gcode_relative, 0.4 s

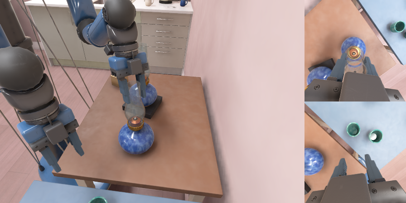R 332 -380 183, 18 -12 -98, -54 -84 0, 48. L 450 -181 236, 17 -19 -97, -73 -68 0, 43. Base. Camera 562 -578 552, -11 77 -63, 99 16 2

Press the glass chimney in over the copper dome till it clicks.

T2 G91 G1 X-0.1 Y0.1 Z-6.9 A0.0 B0.0 C0.0 S32.5
